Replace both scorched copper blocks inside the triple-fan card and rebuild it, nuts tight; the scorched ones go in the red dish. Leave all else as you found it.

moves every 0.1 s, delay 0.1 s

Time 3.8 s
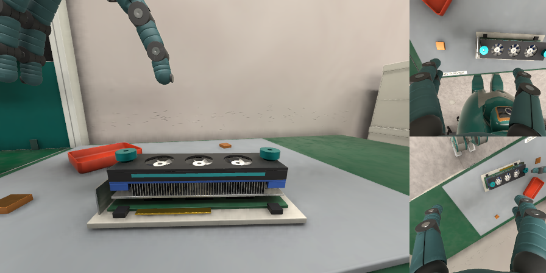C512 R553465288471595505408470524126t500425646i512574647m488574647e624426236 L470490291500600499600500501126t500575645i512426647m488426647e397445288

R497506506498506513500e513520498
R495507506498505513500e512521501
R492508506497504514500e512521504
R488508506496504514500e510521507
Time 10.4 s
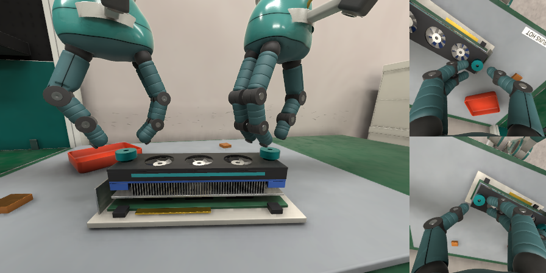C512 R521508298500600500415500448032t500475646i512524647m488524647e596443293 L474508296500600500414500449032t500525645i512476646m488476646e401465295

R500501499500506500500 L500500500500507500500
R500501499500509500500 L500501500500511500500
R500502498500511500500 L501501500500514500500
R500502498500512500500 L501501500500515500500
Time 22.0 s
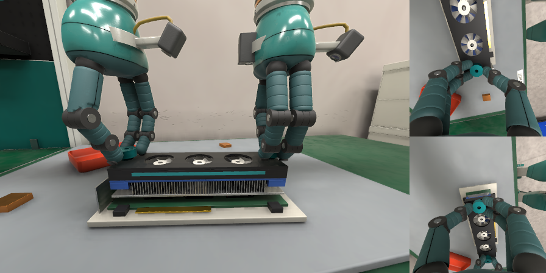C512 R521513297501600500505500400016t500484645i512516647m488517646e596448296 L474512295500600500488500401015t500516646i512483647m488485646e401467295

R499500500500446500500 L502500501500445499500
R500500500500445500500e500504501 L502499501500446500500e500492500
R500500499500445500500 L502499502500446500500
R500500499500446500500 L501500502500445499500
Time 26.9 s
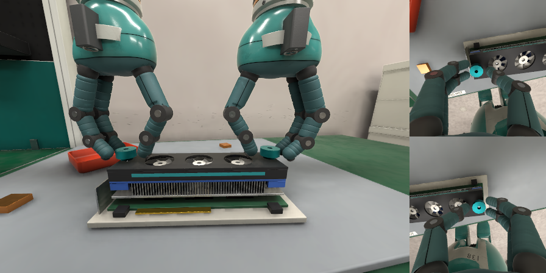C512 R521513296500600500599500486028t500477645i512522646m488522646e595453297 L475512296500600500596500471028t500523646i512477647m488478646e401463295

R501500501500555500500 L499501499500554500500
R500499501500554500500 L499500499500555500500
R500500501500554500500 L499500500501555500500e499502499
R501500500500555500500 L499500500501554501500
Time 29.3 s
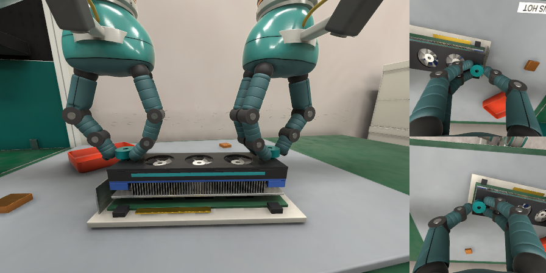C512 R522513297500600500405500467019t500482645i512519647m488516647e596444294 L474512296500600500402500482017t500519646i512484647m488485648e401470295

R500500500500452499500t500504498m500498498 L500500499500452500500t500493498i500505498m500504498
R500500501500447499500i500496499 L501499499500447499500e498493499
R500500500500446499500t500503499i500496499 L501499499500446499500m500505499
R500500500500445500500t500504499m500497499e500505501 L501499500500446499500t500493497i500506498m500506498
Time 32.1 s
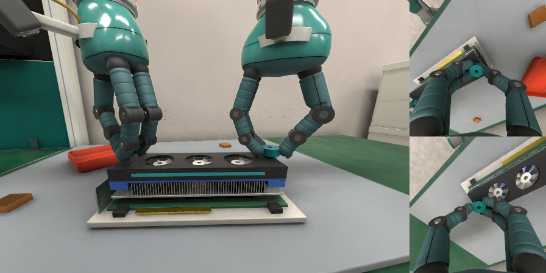C512 R522512296500600500405500533015t500484645i512517646m488515646e596462298 L474512296500600501412500548015t500516645i512484647m488484646e399454292

R500498500500489500500
hold
hold
R500500500t500505498i500495498m500497499
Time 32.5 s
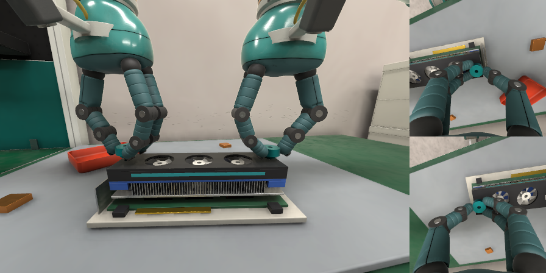C512 R522512297500600500400500505015t500484645i512517646m488515646e596463298 L474512296500600500402500522015t500516645i512484647m488484646e399453292

R500501500500501500500t500502500i500498500m500499500
R500500500500502500500t500499500i500501500m500501500
R500500500500504500500t500498500i500502500m500502500
R500500499500511500500t500497500i500504500m500504500
R500500499500521500500t500496500i500505500m500505500e501494499
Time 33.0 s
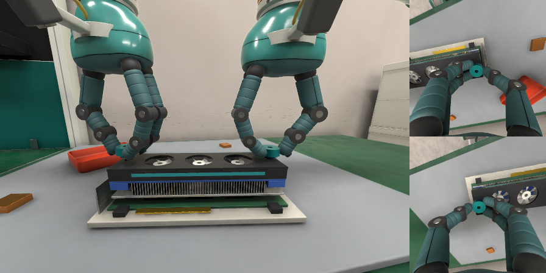C512 R522512297500600500400500508018t500482645i512518647m488516646e596463298 L474512296500600500402500522015t500516645i512484647m488484646e399454292

R500501499500536500500
R500500499500548500500m500503500
R499500499500553500500t500498500m500502500
R499500500500554501500e500493499
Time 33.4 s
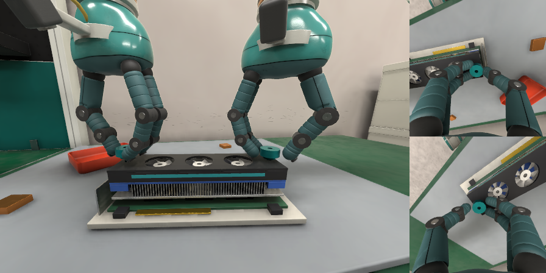C512 R522513296500600500417500556026t500478645i512522647m488521646e596462298 L474512296500600500402500522015t500516645i512484647m488484646e399454292

R499500500500554501500m500501500
R499500500500555500500t500499500
R499500500500555500500
R499500500501555500500e501492499
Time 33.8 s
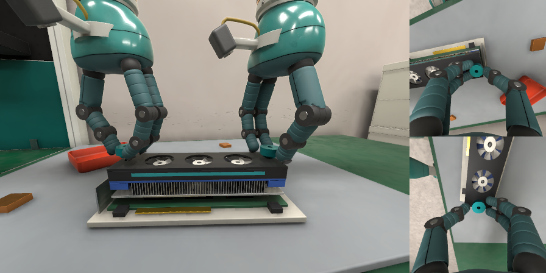C512 R521512296500600500485500599028t500477645i512523647m488522646e596459298 L474512296500600500402500522015t500516645i512484647m488484646e399454292

R499500500501554500500
R499500500500554501500
R499500501500555501500
R500499501500555500500e501493499
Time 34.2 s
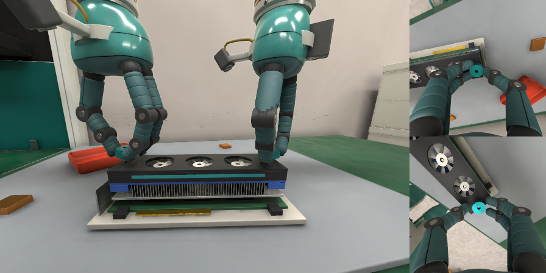C512 R521513296500600500562500579029t500477645i512523647m488522646e596457297 L474512296500600500402500522015t500516645i512484647m488484646e399454292

R500500501500555500500
R499500501501555501500
R500500501501554501500e500492498
R501500501500554500500
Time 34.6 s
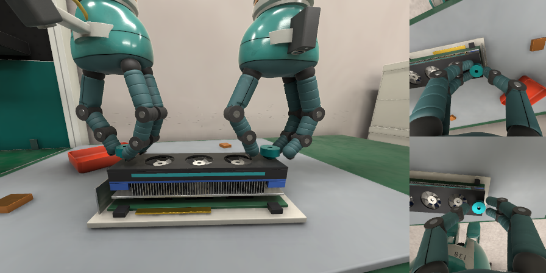C512 R521513296500600500600500507029t500477645i512523647m488522646e596454297 L474512296500600500402500522015t500516645i512484647m488484646e399454292

R500500501500555500500
R500500501500555501500
R501499501500554501500e501492498
R501500500500554500500
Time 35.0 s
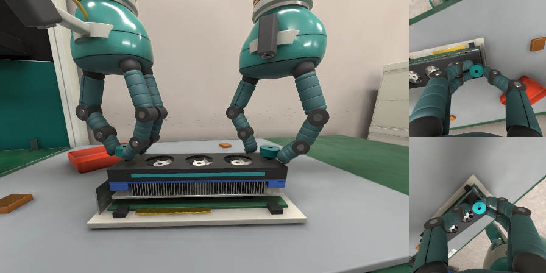C512 R521513297500600500573500431029t500477645i512523647m488522646e596452296 L474512296500600500402500522015t500516645i512484647m488484646e399454292

R501500500500555500500
R501500500500555501500e502493497
R501500500500555501500
R501500500500554500500
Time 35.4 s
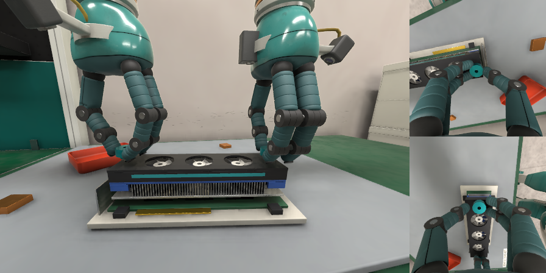C512 R521513297500600500499500400029t500477645i512523647m488522646e596449295 L474512296500600500402500522015t500516645i512484647m488484646e399454292

R501500500500554500500
R501500499500555501500e500492497
R501500499500555501500
R500499499500551500500
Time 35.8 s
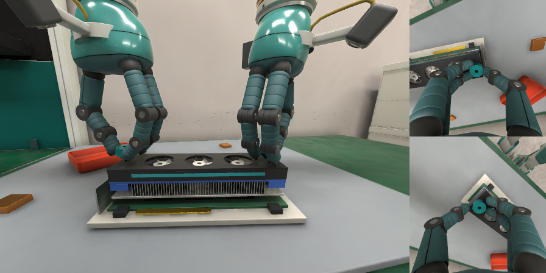C512 R522513297500600500425500433029t500477645i512523647m488522646e596446294 L474512296500600500402500522015t500516645i512484647m488484646e399454292

R500500499500532500500
hold
hold
hold
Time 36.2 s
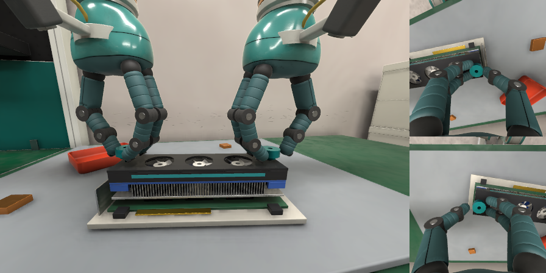C512 R522513296500600500403500476029t500477645i512523647m488522646e596445294 L474512296500600500402500522015t500516645i512484647m488484646e399454292

Rt500504500i500495500m500495500
hold
R500501500500499500500t500504500i500495500
Rt500504500i500495500m500495500
R500500500500498500500t500504500i500495500m500499500
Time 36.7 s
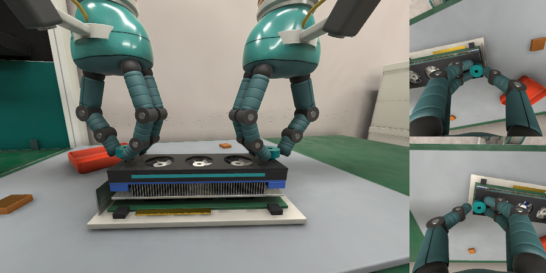C512 R522513296500600500403500476021t500480645i512518647m488518647e596445294 L474512296500600500402500522015t500516645i512484647m488484646e399454292

R500500500500496500500t500504500i500495500m500501500
R500500500500489500500t500501499i500498499m500498499
R500500501500479500500t500504498i500496498m500495498
R500500501500464499500t500505498i500495498m500493498e499502501
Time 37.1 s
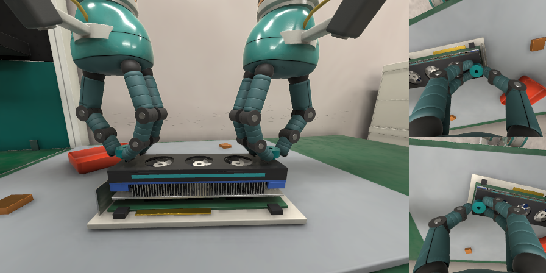C512 R522513296500600500406500467018t500482646i512516647m488518647e596445294 L474512296500600500402500522015t500516645i512484647m488484646e399454292

R500500501500452499500t500504498i500496498m500495499
R499500501500447499500t500505498i500496498
R499500501500446500500t500506498i500495498m500495499e499506502
R499500500500446500500m500494498
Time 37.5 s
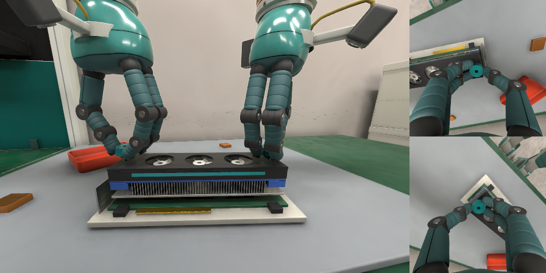C512 R521513297500600500445500416017t500483645i512516646m488517646e596447295 L474512296500600500402500522015t500516645i512484647m488484646e399454292

R499500500500446499500t500507498i500494498
R499501500500445499500m500493498
R499500500500445500500e500505502
R500500500500445500500
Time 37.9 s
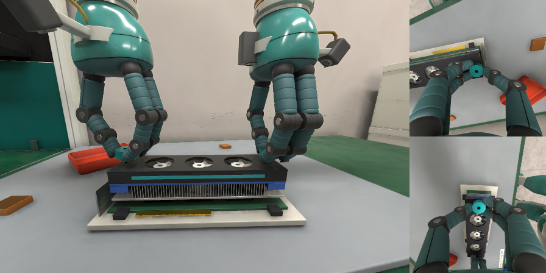C512 R521513297500600500524500403016t500483645i512516646m488516646e596451296 L474513296500600500402500522015t500516645i512484647m488484646e399454292

R499499500500446499500
R499500500500446499500e498504502
R499500499500445500500
R500500499500445500500 Lt500493498i500508497m500507498
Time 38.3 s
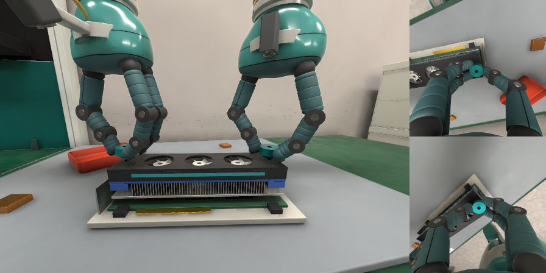C512 R521513297500600500588500452016t500483645i512516646m488516646e595452297 L474512296500600500402500522015t500516645i512484647m488484646e399454292

R500500499500446500500e500506501
R500500499500446500500
R500500499500445499500
R500500500500445499500e499503501
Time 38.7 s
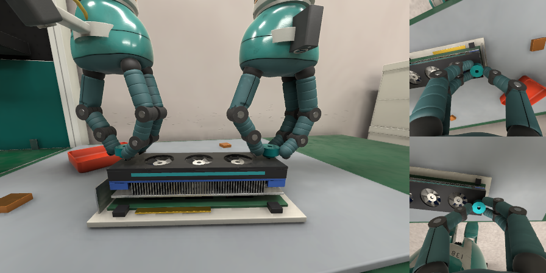C512 R521512296500600500595500532016t500483645i512516646m488516646e596455297 L474512296500600500402500522015t500517646i512485646m488485646e399454292

R500500500500446500500
R501500499500446500500
R501501499500445499500
R501500500500445499500e499505501
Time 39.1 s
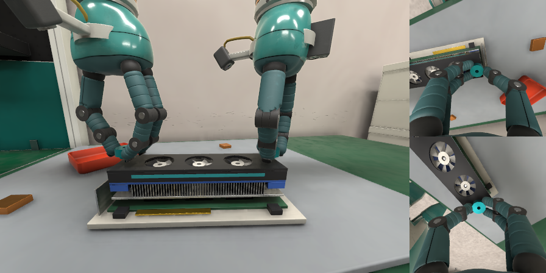C512 R521513296500600500541500591016t500483645i512516646m488516646e596458297 L474512296500600500402500522015t500517646i512485646m488485646e399454292

R501500500499446500500
R501499500499446500500
R501499501500445499500e501502500
R500499501500445499500
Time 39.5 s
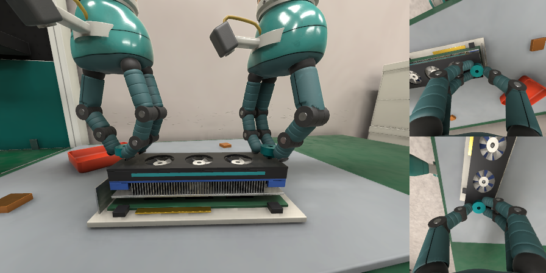C512 R521512296500600500461500592016t500483645i512516646m488516646e596460298 L474512296500600500402500522015t500517646i512485646m488485646e399454292

R500499501500445500500
R501500501499446500500
R501499501500450500500
R500500500500468500500
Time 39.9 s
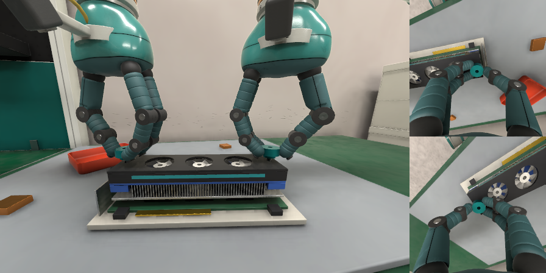C512 R522512296500600500406500533016t500483645i512516646m488516646e596463298 L474512296500600500402500522015t500517646i512485646m488485646e399454292

hold
hold
hold
R500496500 L500496500
